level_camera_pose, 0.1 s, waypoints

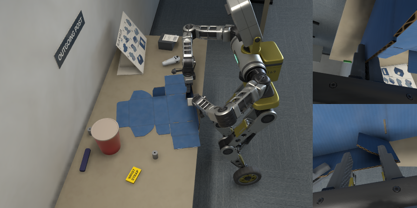R 81 1397 1408, -2 100 0, -7 0 100, 44. L 115 1424 1319, -8 70 71, -100 -3 -7, 3. Base. Camera 1501, -6 73 68, 100 8 0
R520849602498600500493500600044 L529856580492570571400497493003 B500500500

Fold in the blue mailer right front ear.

R519844605488599499493500600045 L528856579493571570400497492000 B499500500
